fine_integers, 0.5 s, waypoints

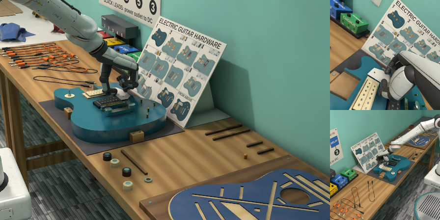R 588 307 848, 4 1 -100, 99 10 4, 9, tips 24 45 154, 25 89 156, 9 61 106, -14 57 94, -30 56 85. Base. Camera 3 -1236 1520, 40 82 -41, 90 -43 2
58790,30655,84810,20901,23079,501,855,2447,4544,15389,2511,8913,15601,914,6145,10564,-1393,5703,9377,-3034,5555,8461,0,0,0

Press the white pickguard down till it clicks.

58704,30474,82810,20919,23063,435,852,2472,4471,15483,2416,8789,15668,911,6146,10575,-1395,5702,9382,-2997,5561,8474,17,30,-1
